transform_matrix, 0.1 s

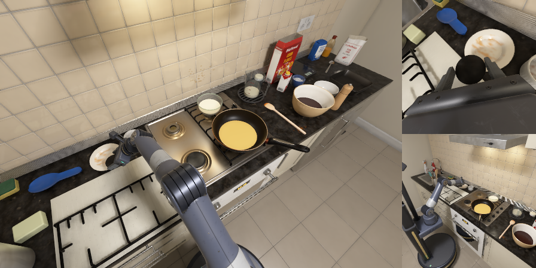R 710 253 84, 33 68 -65, 90 -44 -1, 72. Base. Camera 143 89 792, 56 -29 -78, -47 -88 -1
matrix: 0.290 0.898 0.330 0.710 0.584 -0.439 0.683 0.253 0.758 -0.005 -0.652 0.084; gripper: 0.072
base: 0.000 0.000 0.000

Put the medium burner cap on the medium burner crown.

matrix: 0.355 0.843 0.404 0.726 0.548 -0.538 0.640 0.203 0.757 -0.006 -0.653 0.084; gripper: 0.066
